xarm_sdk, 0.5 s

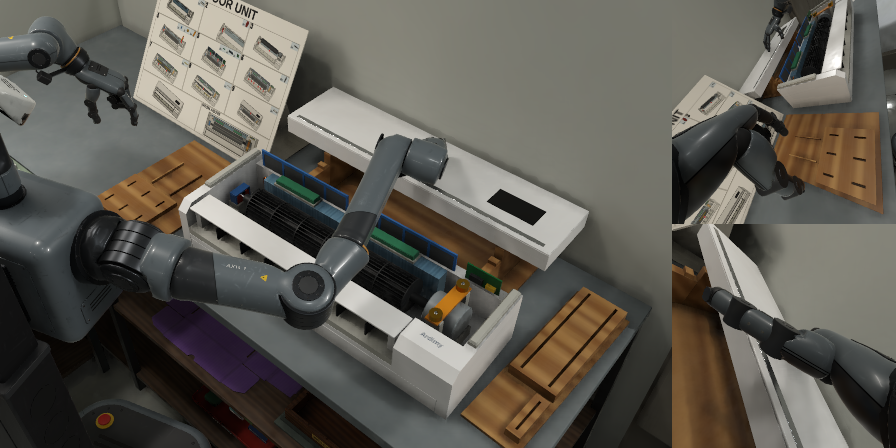R 625 -570 160, 32 -13 -94, 90 36 25, 65, tips 124 25 44, 29 107 123, 6 107 125, -18 107 121. L 484 130 212, 1 0 -100, -42 91 0, 46, tips 17 -4 123, 27 -88 125, 6 -44 75, -13 -40 67. Base. Camera -554 -849 1165, 66 28 -69, 39 -92 0
right.set_servo_cartesian([624.6, -569.6, 160.3, 164.9, 13.5, 108.3])
right.set_gripper_position(580)
right.move_thumb(124.0, 24.7, 44.1)
right.move_index(29.1, 106.6, 123.2)
right.move_middle(5.6, 106.8, 124.5)
right.move_ring(-18.0, 106.9, 120.9)
left.set_servo_cartesian([484.0, 129.6, 211.9, -179.9, 0.3, -154.9])
left.set_gripper_position(404)
left.move_thumb(17.0, -3.9, 123.4)
left.move_index(27.3, -88.3, 125.0)
left.move_middle(5.6, -43.9, 75.0)
left.move_ring(-13.1, -40.1, 66.7)
base.move(0.0, 0.0, 0.0)

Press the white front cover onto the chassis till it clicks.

right.set_servo_cartesian([621.8, -577.0, 150.2, 165.0, 13.5, 108.4])
right.set_gripper_position(559)
right.move_thumb(123.9, 24.3, 44.2)
right.move_index(28.4, 100.9, 125.3)
right.move_middle(5.6, 106.7, 124.6)
right.move_ring(-18.4, 106.4, 121.0)
left.set_servo_cartesian([484.1, 129.5, 211.8, -179.9, 0.3, -154.9])
left.set_gripper_position(407)
left.move_thumb(17.0, -4.1, 123.4)
left.move_index(27.9, -88.9, 125.4)
left.move_middle(5.6, -43.9, 74.6)
left.move_ring(-13.1, -40.0, 66.8)
